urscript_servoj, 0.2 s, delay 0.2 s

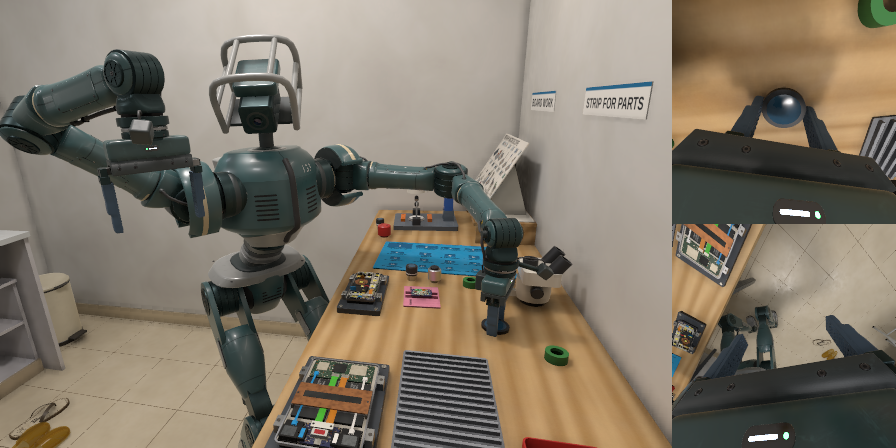R joints -2 126 28 106 -48 100 -150, 337 -343 332, 0 0 -100, 0 -100 0, 110. L joints 88 38 -100 73 -88 79 -125, 560 252 12, 0 0 -100, 34 -94 0, 56. Torso joints 264. Base. Camera 977 -461 484, -78 55 -29, 59 81 -5
servoj([-0.0368, 2.1909, 0.4868, 1.8558, -0.8432, 1.7422, -2.6216]) # right
rq_move(0) # right
servoj([1.5400, 0.6634, -1.7483, 1.2723, -1.5372, 1.3718, -2.1830]) # left
rq_move(124) # left
set_torso([0.264])
set_base([0.000, 0.000, 0.0000])

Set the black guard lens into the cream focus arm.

servoj([1.6039, 0.6850, -1.7241, 1.3086, -1.5129, 1.4455, -2.1728]) # left
rq_move(147) # left
